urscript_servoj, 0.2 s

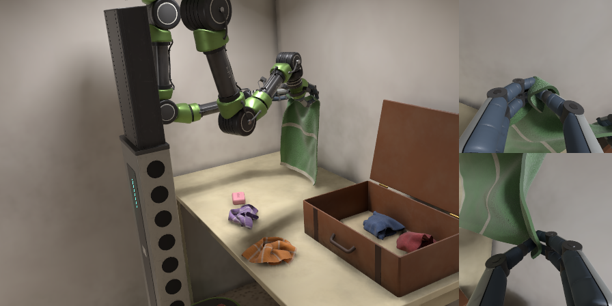R joints -22 9 114 0 -102 0, 605 -12 411, 80 32 -50, 46 19 87, 0, tips 0 -6 145, 12 7 148, -12 5 148. L joints 1 -14 106 -74 39 -166, 599 161 410, 99 -1 -11, 3 -89 45, 0, tips 0 4 144, 12 -8 147, -12 -5 147. Torso joints 836. Base. Camera -469 -1557 815, 38 87 -31, 90 -43 -9
servoj([-0.3784, 0.1556, 1.9832, 0.0012, -1.7889, -0.0030]) # right
rq_move(255) # right
set_thumb([0.000, -0.006, 0.145]) # right
set_index([0.012, 0.007, 0.148]) # right
set_middle([-0.012, 0.005, 0.148]) # right
servoj([0.0211, -0.2374, 1.8538, -1.2899, 0.6765, -2.9019]) # left
rq_move(255) # left
set_thumb([0.000, 0.004, 0.144]) # left
set_index([0.012, -0.008, 0.147]) # left
set_middle([-0.012, -0.005, 0.147]) # left
set_torso([0.836])
set_base([0.000, 0.000, 0.0000])

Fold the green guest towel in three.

rq_move(254) # right
set_thumb([0.000, 0.014, 0.133]) # right
set_index([0.012, -0.012, 0.138]) # right
set_middle([-0.012, -0.014, 0.138]) # right
servoj([0.0415, -0.2357, 1.8724, -1.4772, 0.7173, -2.9077]) # left
set_thumb([0.000, -0.018, 0.131]) # left
set_index([0.012, 0.011, 0.138]) # left
set_middle([-0.012, 0.013, 0.137]) # left
set_base([0.000, 0.000, 0.0002])
